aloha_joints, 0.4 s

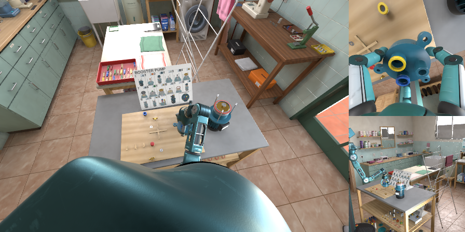R joints -21 15 104 32 -93 133, 439 199 159, 0 0 -100, -23 -97 0, 92, tips 0 -55 152, 47 27 152, -47 27 152. Torso joints 764. Base. Head 34 57. Camera 88 39 866, 45 31 -84, 56 -83 0
[-0.362, 0.256, 1.807, 0.566, -1.620, 2.320, 0.62, 0.000, -0.055, 0.152, 0.047, 0.027, 0.152, -0.047, 0.027, 0.152, 0.764, 0.000, 0.000, 0.000, 0.600, 0.999]

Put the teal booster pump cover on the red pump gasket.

[-0.275, 0.422, 1.925, 0.476, -1.777, 2.610, 0.52, 0.000, -0.027, 0.148, 0.010, 0.006, 0.141, -0.011, 0.006, 0.142, 0.764, 0.000, 0.000, 0.000, 0.599, 0.999]
